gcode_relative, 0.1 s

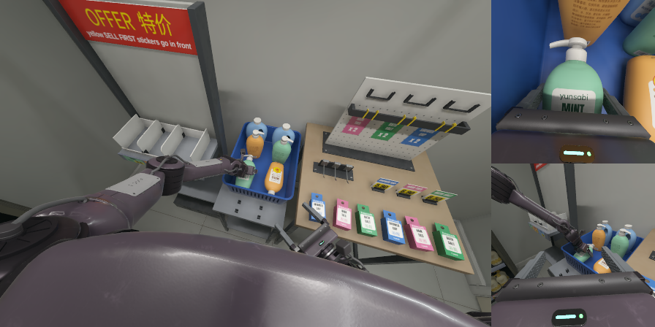R 296 -109 331, 70 69 -17, 70 -71 0, 110. L 610 98 44, 50 -12 -86, -8 -99 9, 103. Base. Camera 125 11 868, 54 10 -84, 19 -98 0

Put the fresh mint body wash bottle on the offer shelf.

T2 G91 G1 X-1.7 Y0.9 Z17.8 A0.0 B0.0 C0.0 S92.5
